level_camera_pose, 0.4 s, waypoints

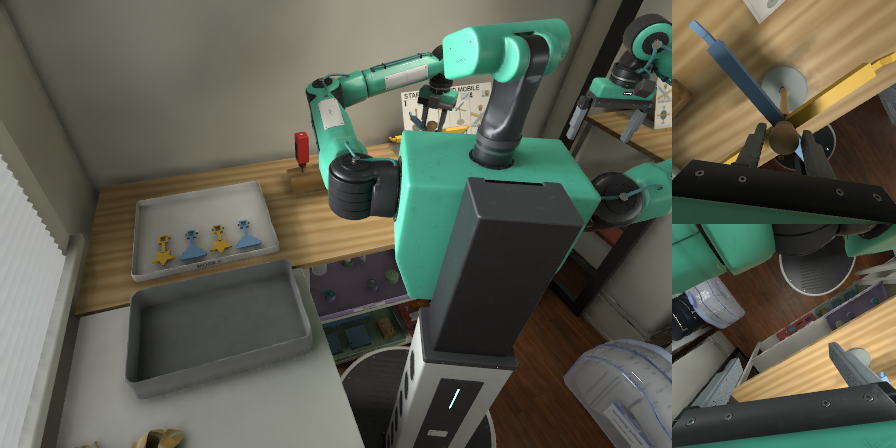R 610 422 805, 0 100 0, -100 0 9, 110. L 326 593 1167, -1 100 -1, 88 0 -48, 44. Base. Camera 890, 1 66 75, 100 -2 0
R652605451500600500400500509110 L581648542499600499588500452044 B500500500

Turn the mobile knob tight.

R652606451500600500400500509110 L581648542500600500593500536044 B500501500
